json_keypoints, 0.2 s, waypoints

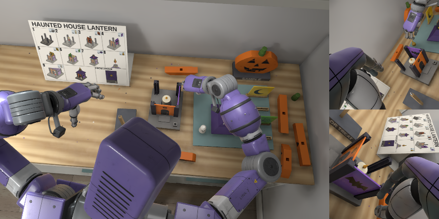R 600 -131 176, 34 -5 -94, 10 99 -1, 10, tips 16 35 124, 22 61 125, 4 60 123, -10 40 66. L 351 180 411, 0 0 -100, -91 42 0, 96, tips 15 12 123, 21 -106 124, 4 -106 125, -13 -107 122. Base. Camera 111 -113 1146, 36 8 -93, 20 -98 0
{"right": {"points": [558.8, -125.0, 289.0, 598.6, -146.0, 176.7, 601.7, -115.7, 176.3], "thumb": [15.7, 34.7, 124.0], "index": [22.4, 60.8, 124.8], "middle": [4.2, 59.5, 123.1], "ring": [-9.9, 40.0, 65.9]}, "left": {"points": [351.4, 179.4, 531.3, 298.4, 204.3, 411.5, 403.6, 155.4, 411.0], "thumb": [15.0, 12.0, 123.1], "index": [21.1, -105.7, 124.2], "middle": [4.0, -106.2, 125.3], "ring": [-12.5, -106.9, 121.5]}, "base": [0.0, 0.0, 0.000]}

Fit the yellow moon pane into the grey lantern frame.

{"right": {"points": [570.7, -159.7, 293.4, 608.7, -188.8, 181.9, 618.1, -154.3, 181.8], "thumb": [15.1, 32.0, 124.0], "index": [22.8, 61.4, 125.2], "middle": [5.8, 61.2, 124.2], "ring": [-9.9, 39.9, 65.9]}, "left": {"points": [351.3, 179.4, 531.3, 298.4, 204.4, 411.6, 403.6, 155.5, 411.0]}, "base": [-0.2, -0.1, 0.000]}
